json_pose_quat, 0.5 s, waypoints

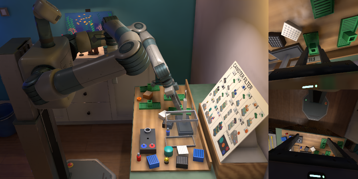R 362 11 1124, 0 0 -100, 0 100 0, 128. L 706 93 846, 40 -5 -91, 14 99 0, 42. Base. Camera 513 -1119 1720, -5 85 -52, 100 2 -5
{"right": {"position": [0.362, 0.011, 1.124], "rotation": [0.001, 0.000, -1.000, 0.001], "gripper": 0.128}, "left": {"position": [0.706, 0.093, 0.846], "rotation": [0.206, 0.066, 0.976, -0.013], "gripper": 0.042}, "base": [0.000, 0.000, 0.000]}

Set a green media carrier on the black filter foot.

{"left": {"position": [0.706, 0.092, 0.841], "rotation": [0.206, 0.067, 0.976, -0.014], "gripper": 0.026}}
